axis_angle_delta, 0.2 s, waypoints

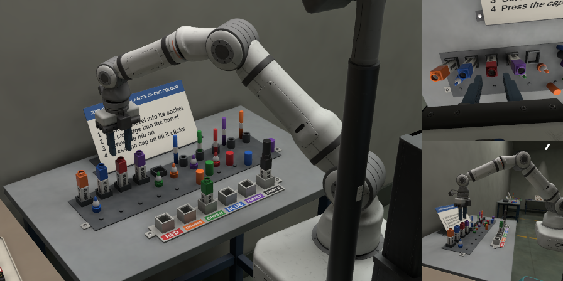R 634 308 129, 0 0 -100, 7 -100 0, 37. Base. Camera -820 907 1036, 74 -45 -49, -52 -85 -1

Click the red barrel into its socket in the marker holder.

position: 0.1 0.1 -2.2; rotation: 0.40 -0.92 0.05 0.5
base: 0.0 0.0 0.0
